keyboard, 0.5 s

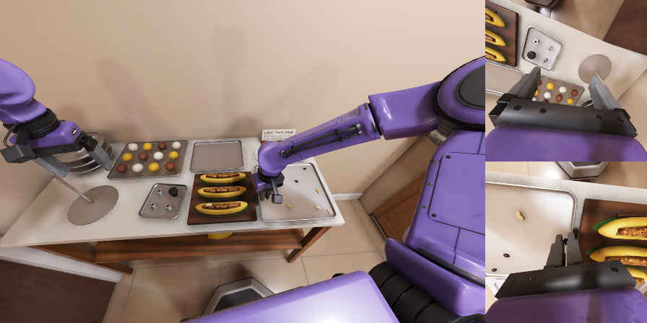R 78 529 307, -1 100 0, -94 -1 -33, 10. L -407 325 270, 0 100 0, -98 0 -22, 94. Base. Camera 591, 0 74 67, 100 0 0

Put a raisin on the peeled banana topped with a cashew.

R> a93 r13 s25 q40 x1
